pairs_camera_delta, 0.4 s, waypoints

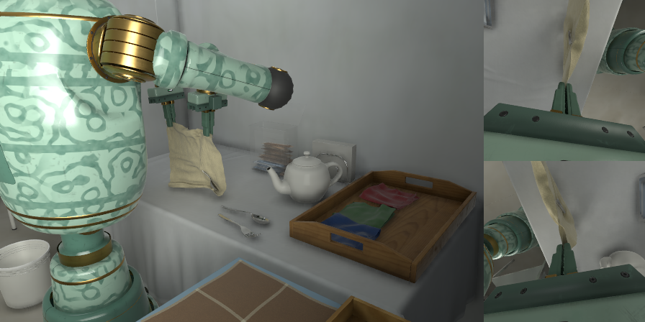R -100 -87 1152, -2 93 38, 73 -24 64, 2. L -232 -125 1277, 12 96 25, -68 27 -68, 2. Base. Camera 495, -5 -95 -31

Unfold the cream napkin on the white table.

R: position x=-9 y=-18 z=-13 rotation rx=+0.0 ry=-1.0 rz=-0.3 grip=+2 | L: position x=-9 y=-17 z=-12 rotation rx=+0.0 ry=+0.0 rz=+0.1 grip=+2 | base forward=+0 left=-1 turn_left=+0.0
